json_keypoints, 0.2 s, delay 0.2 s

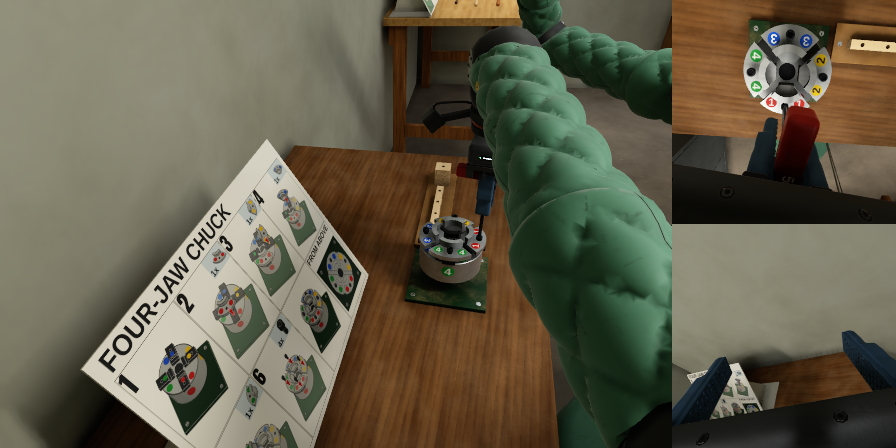R 552 -456 1308, 94 16 -29, 4 -93 -37, 110. L 529 -36 992, 0 1 -100, -41 -91 0, 15. Camera 711 543 1416, 6 -79 -61, -100 -2 -8
{"right": {"points": [438.6, -475.4, 1343.1, 548.8, -395.8, 1331.6, 554.4, -516.5, 1283.7]}, "left": {"points": [529.1, -36.8, 1112.2, 521.9, -52.0, 992.1, 536.1, -20.2, 992.3]}}

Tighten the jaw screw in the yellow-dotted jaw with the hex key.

{"right": {"points": [438.5, -475.2, 1343.2, 548.7, -395.6, 1331.8, 554.4, -516.4, 1284.0]}, "left": {"points": [529.7, -38.2, 1127.0, 526.7, -46.9, 1007.0, 531.0, -27.1, 1007.1]}}
